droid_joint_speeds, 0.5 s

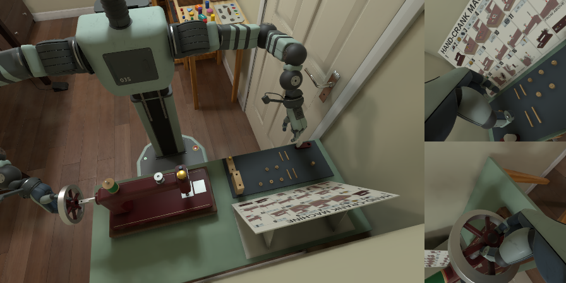R joints 126 79 14 108 -7 -28 39, 461 -265 182, 28 95 11, 46 -3 -89, 12, tips 13 24 104, 12 59 105, 5 38 53, -8 36 46. L joints 133 108 63 114 72 17 -77, 385 493 189, 0 0 -100, -98 -18 0, 24, tips 13 -13 104, 13 -65 106, 5 -36 62, -8 -34 55. Torso joints 782. Base. Camera 750 114 849, -52 12 -85, 24 97 0

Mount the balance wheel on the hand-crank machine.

[-0.02, -0.01, 0.01, 0.04, -0.03, 0.07, 0.00, 0.99, 0.000, 0.000, 0.000, 0.000, 0.000, 0.000, 0.000, 0.000, 0.000, 0.000, 0.000, 0.000, 0.00, 0.00, 0.00, 0.00, 0.00, 0.00, 0.00, 0.70, 0.000, 0.000, 0.000, 0.000, 0.000, 0.000, 0.000, 0.000, 0.000, 0.000, 0.000, 0.000, 0.000, 0.000, 0.000, 0.000]
